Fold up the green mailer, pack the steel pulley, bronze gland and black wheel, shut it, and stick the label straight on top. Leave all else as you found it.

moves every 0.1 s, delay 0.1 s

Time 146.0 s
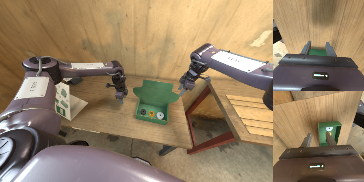C548 R575622354488599501479498402051e589537279 L472647356503600499522501598051e414552318 E520548

L537459524499500497500e535476514
L541460523499500497500e541476513
L540462521498500496500e542478510
L537463520499500496500e543477507
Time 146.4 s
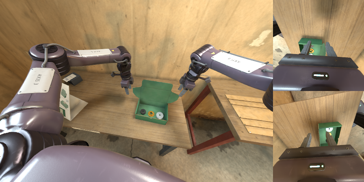C548 R575623354487599501478498402051e588538279 L486630367509600497522501597051e423543322 E520548

L522477511e531485504
L508491502
hold
hold
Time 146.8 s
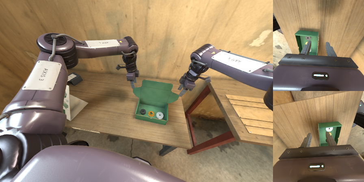C548 R574622354488599501478498402051e588537279 L495622372511599496522501597051e434536323 E520548

hold
hold
R501500497 L501500498
R502500496 L501500497
